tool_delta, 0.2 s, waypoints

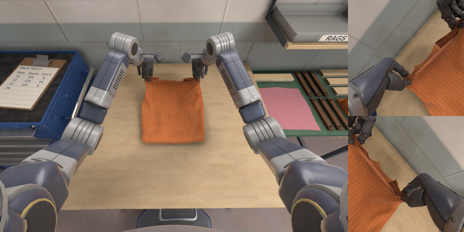R 104 516 539, 3 100 -9, -27 9 96, 0, tips 16 39 125, 22 53 127, 5 50 126, -12 43 119, -28 49 109. L -115 517 538, -2 100 -9, -25 -9 -96, 0, tips 16 -39 125, 21 -54 127, 9 -52 127, -12 -47 122, -28 -48 110. Base. Head 0 57. Camera 776, 0 84 54, 100 0 0

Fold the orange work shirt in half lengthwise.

R497513522505500501500t505538479i496475488m500488493l500501500 L497488522495499500500t504461479i497524488m496514492r500499500l500499500 B500500500 E500499
